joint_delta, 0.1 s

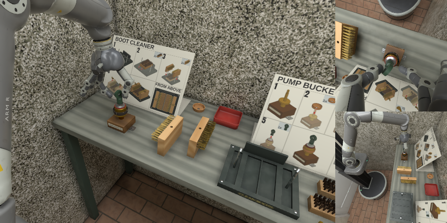R joints -34 31 -11 81 -27 83 -104, 621 232 156, 5 -14 -99, -28 95 -15, 40, tips 0 -33 176, 30 124 157, 0 30 178, -30 124 157. Torso joints 690. Base. Camera 106 -239 586, 72 35 -60, 47 -88 6

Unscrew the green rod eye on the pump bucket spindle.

R485548488423481557540501t500500500i500500500m500500500r500500500 B500500500
